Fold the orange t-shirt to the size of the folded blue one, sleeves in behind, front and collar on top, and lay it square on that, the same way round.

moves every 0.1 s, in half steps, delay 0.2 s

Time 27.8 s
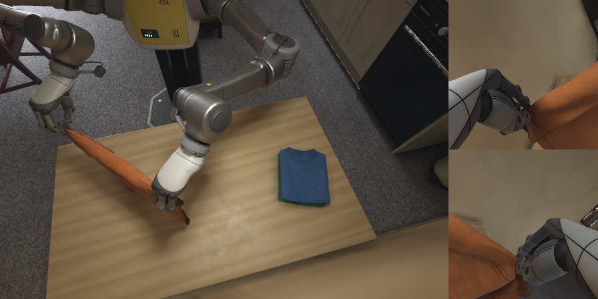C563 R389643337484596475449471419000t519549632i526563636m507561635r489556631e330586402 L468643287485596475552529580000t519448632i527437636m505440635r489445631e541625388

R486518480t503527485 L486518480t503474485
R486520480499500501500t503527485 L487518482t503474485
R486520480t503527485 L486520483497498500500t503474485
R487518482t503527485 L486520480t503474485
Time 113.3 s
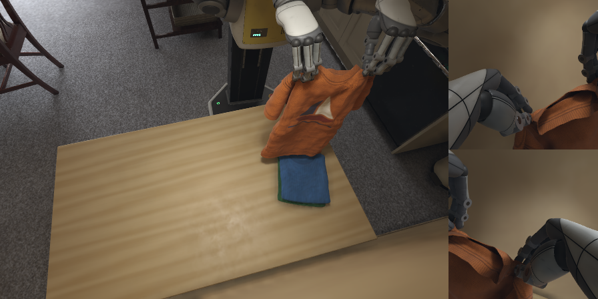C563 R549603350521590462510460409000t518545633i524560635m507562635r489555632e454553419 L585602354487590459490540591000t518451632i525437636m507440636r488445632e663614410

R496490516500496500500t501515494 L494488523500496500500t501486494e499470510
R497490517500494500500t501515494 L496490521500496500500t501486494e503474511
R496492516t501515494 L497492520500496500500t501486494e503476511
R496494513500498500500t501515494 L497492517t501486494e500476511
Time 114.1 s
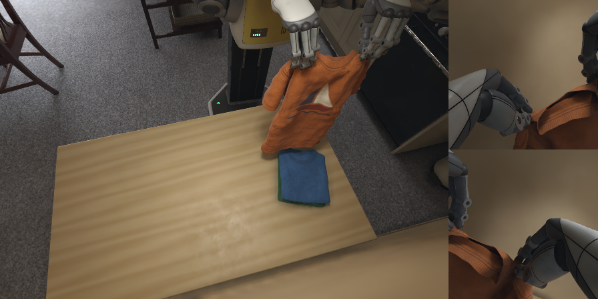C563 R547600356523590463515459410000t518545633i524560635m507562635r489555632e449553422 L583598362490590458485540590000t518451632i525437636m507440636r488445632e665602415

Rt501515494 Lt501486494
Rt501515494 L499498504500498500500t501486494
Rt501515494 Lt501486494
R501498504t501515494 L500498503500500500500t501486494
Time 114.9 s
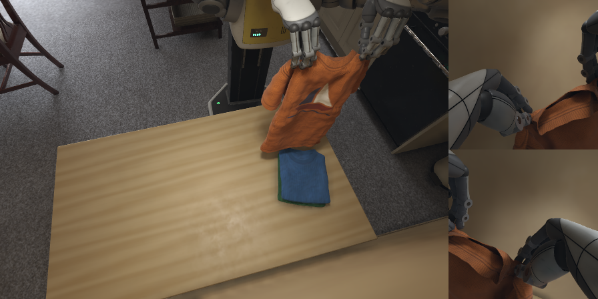C563 R548600356523590463515460410000t518545633i524560635m507562635r489555632e449553422 L583598362490590458485540590000t518451632i525437636m507440636r488445632e665601415

Rt501515494 Lt501486494
Rt501515494 Lt501486494
Rt501515494 Lt501486494
Rt501515494 Lt501486494
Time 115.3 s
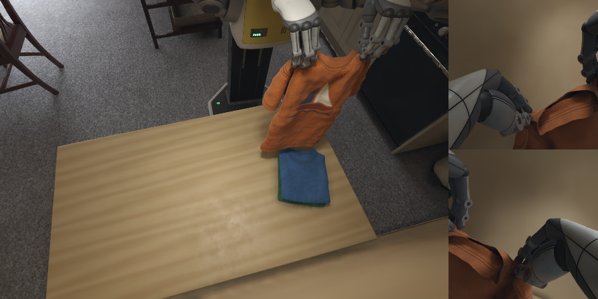C563 R548600356523590463515460410000t518545633i524560635m507562635r489555632e449553422 L583598362490590458485540590000t518451632i525437636m507440636r488445632e665602416

Rt501515494 Lt501486494 B500499500
Rt501515494 Lt501486494 B498495500
Rt501515494 Lt501486494 B496488501
Rt501515494 Lt501486494 B494480502
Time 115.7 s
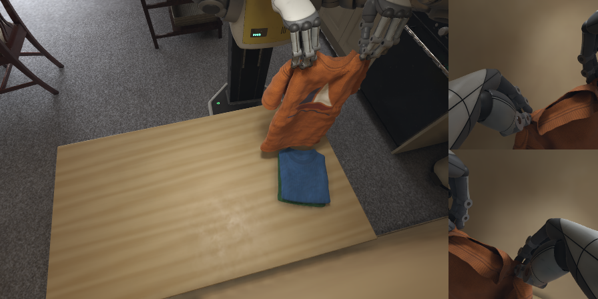C563 R548600356523590463515460410000t518545633i524560635m507562635r489555632e449553422 L583598362490590458485540590000t518451632i525437636m507440636r488445632e665602415

Rt501515494 Lt501486494 B493472502
Rt501515494 Lt501486494 B491465502
Rt501515494 Lt501486494 B488460503
Rt501515494 Lt501486494 B486454504
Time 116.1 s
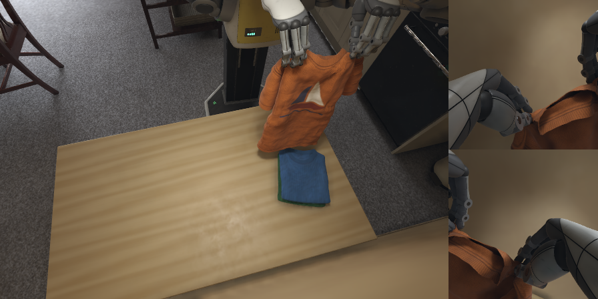C563 R540600357523590463515459410000t518545633i524560635m507562635r489555632e441553423 L576598363490590458485540590000t518451632i525437636m507440636r488445632e657601417

Rt501515494 Lt501486494 B485449504
Rt501515494 Lt501486494 B485444504
Rt501515494 Lt501486494 B483440505
Rt501515494 Lt501486494 B482437505
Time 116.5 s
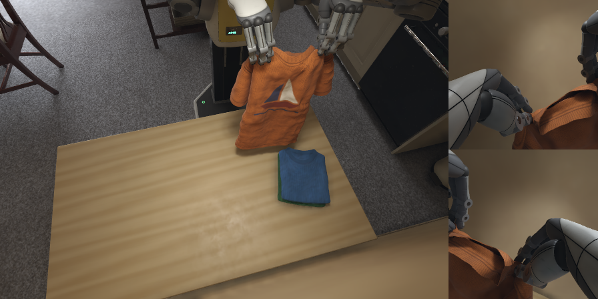C563 R521600360523590464516459410000t518545633i524560635m507562635r489555632e421553425 L557598366490590458484540590000t518451632i525437636m507440636r488445632e637601421

Rt501515494 Lt501486494 B481434505
Rt501515494 Lt501486494 B481433505
R497498503t501515494 Lt501486494 B481433505
Rt501515494 Lt501486494 B481432505
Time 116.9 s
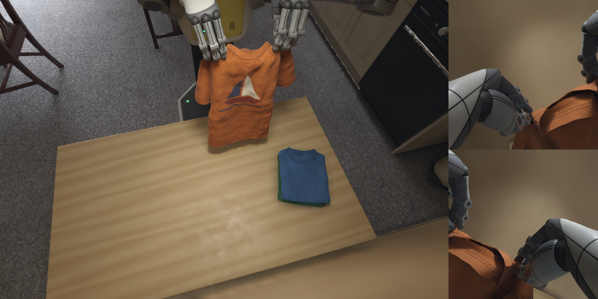C563 R494600362524590464518460410000t518545633i524560635m507562635r489555632e394553426 L530598369491590458482540590000t518451632i525437636m507440636r488445632e610602425

Rt501515494 Lt501486494 B481432505
Rt501515494 Lt501486494 B482435505
Rt501515494 Lt501486494 B483438505
Rt501515494 Lt501486494 B483441505
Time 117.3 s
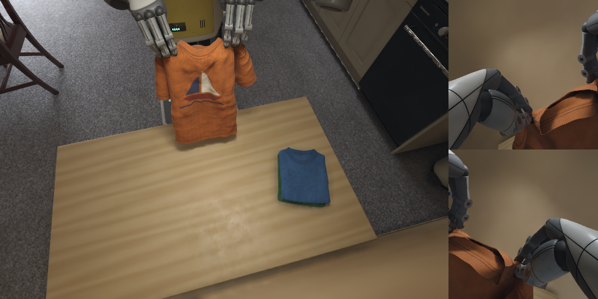C563 R465600365525590464519460411000t518545633i524560635m507562635r489555632e364553427 L501598372492590458481540590000t518451632i525437636m507440636r488445632e580602430

Rt501515494 Lt501486494 B484444504
Rt501515494 Lt501486494 B485449504
Rt501515494 Lt501486494 B487454504
Rt501515494 Lt501486494 B489460503
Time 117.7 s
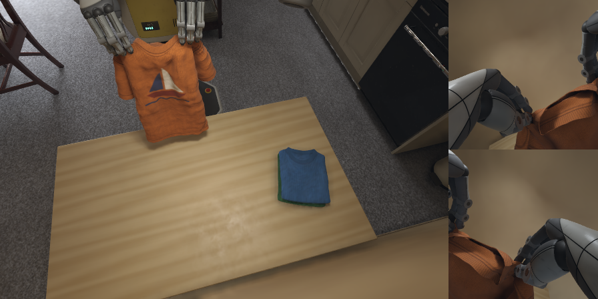C563 R440600367525590465520460411000t518545633i524560635m507562635r489555632e338553427 L475598375492590458480540589000t518451632i525437636m507440636r488445632e554602434

Rt501515494 Lt501486494 B490466502
Rt501515494 Lt501486494 B492473502
Rt501515494 Lt501486494 B494480502
Rt501515494 Lt501486494 B497488501
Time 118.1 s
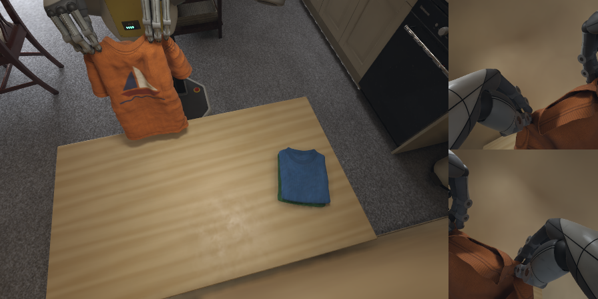C563 R422600368526590465521460411000t518545633i524560635m507562635r489555632e320553428 L457598376493590458479540589000t518451632i525437636m507440636r488445632e535602436

Rt501515494 Lt501486494 B499495500
Rt501515494 Lt501486494
Rt501515494 Lt501486494
Rt501515494 Lt501486494
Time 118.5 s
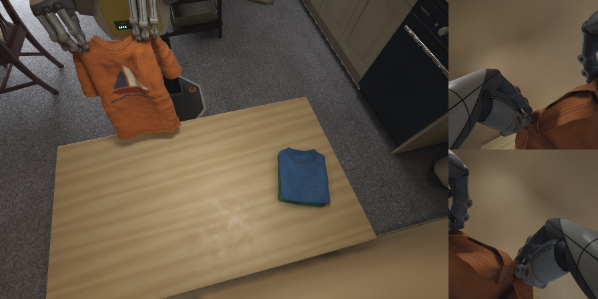C563 R416600369526590465521459411000t518545633i524560635m507562635r489555632e314553428 L451598377493590457479540589000t518451632i525437636m507440636r488445632e529602437

Rt501515494 Lt501486494
Rt501515494 Lt501486494
Rt501515494 Lt501486494
Rt501515494 Lt501486494
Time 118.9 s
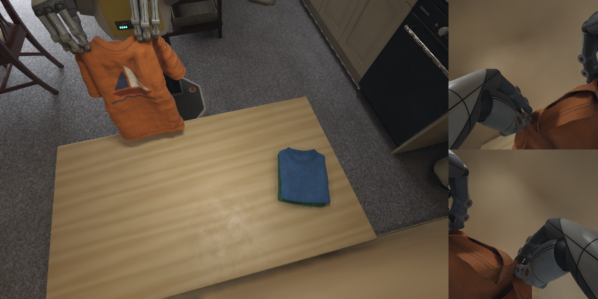C563 R417600369526590465521459411000t518545633i524560635m507562635r489555632e314553428 L452598377493590458479540589000t518451632i525437636m507440636r488445632e529601437

Rt501515494 Lt501486494
Rt501515494 Lt501486494
Rt501515494 Lt501486494
Rt501515494 Lt501486494
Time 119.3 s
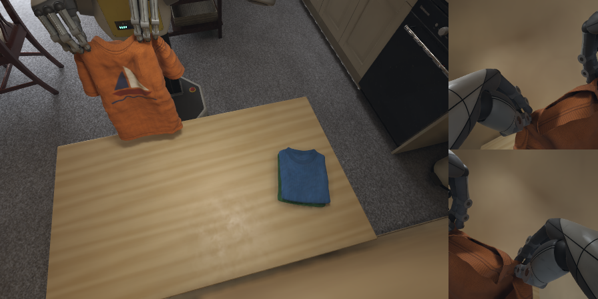C563 R417600369526590465521460411000t518545633i524560635m507562635r489555632e314553428 L452598377493590458478540589000t518451632i525437636m507440636r488445632e529602437

Rt501515494 Lt501486494
Rt501515494 Lt501486494
Rt501515494 Lt501486494
Rt501515494 Lt501486494
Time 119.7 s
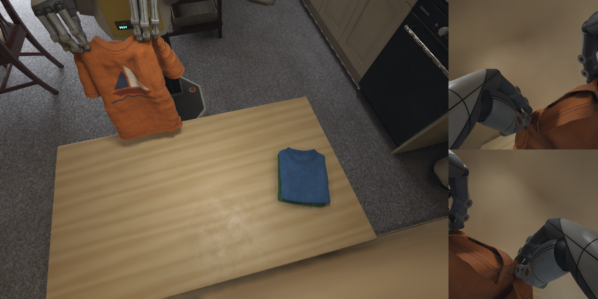C563 R417600369526590465521460411000t518545633i524560635m507562635r489555632e314553428 L452598377493590458479540589000t518451632i525437636m507440636r488445632e529602437

Rt501515494 Lt501486494
R499502501500502500500t501515494 L500502500500502500500t501486494
R499510499503506500500t501515494 L500510492501506501500t501486494
R499518496503510500500t501515494 L501518484503510500500t501486494
